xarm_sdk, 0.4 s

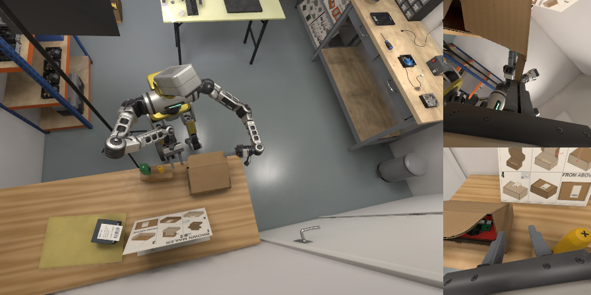R 405 -105 177, 81 -7 -59, 2 -99 14, 43. L 465 174 211, -24 -97 0, 46 -11 88, 2. Base. Camera 742 -143 1377, -26 25 -93, 42 90 13
right.set_servo_cartesian([405.3, -105.1, 177.3, 166.5, -52.9, 12.0])
right.set_gripper_position(335)
left.set_servo_cartesian([464.7, 173.9, 211.5, 90.0, 28.1, -13.8])
left.set_gripper_position(16)
base.move(0.0, 0.0, 0.0)

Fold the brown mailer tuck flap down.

right.set_servo_cartesian([411.8, -109.5, 186.0, 160.9, -34.5, 36.7])
right.set_gripper_position(505)
left.set_servo_cartesian([459.7, 175.1, 190.0, 90.1, 4.1, -13.9])
left.set_gripper_position(0)
base.move(0.0, 0.1, 0.0)
